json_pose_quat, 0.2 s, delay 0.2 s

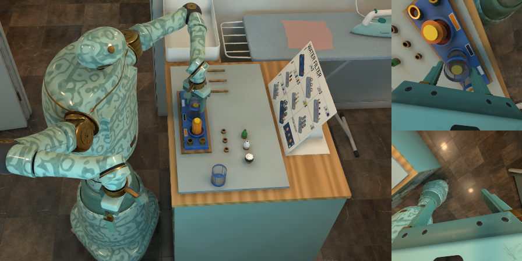R 306 -456 1232, 0 0 -100, 0 -100 0, 110. L 347 231 1000, 0 0 -100, -91 42 0, 63. Base. Camera 673 -1069 2427, -15 62 -77, 96 27 3
{"right": {"position": [0.306, -0.456, 1.232], "rotation": [0.002, 1.000, 0.000, 0.002], "gripper": 0.110}, "left": {"position": [0.347, 0.231, 1.000], "rotation": [0.000, -0.539, 0.842, 0.002], "gripper": 0.063}, "base": [0.000, 0.000, 0.000]}

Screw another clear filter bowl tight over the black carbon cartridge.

{"left": {"position": [0.346, 0.231, 1.000], "rotation": [0.003, -0.871, 0.492, 0.004]}}
